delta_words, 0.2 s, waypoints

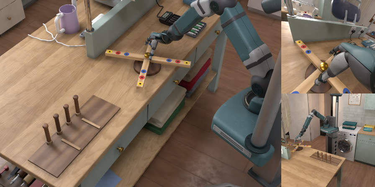R 46 1246 1549, -42 91 -7, -16 0 99, 71, tips 15 -11 123, 16 105 124, 6 44 76. Camera 1358, 0 71 71, 100 -1 0

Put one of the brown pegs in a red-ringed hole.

R left 1 near 1 close 1t500501500i500499500m500500498
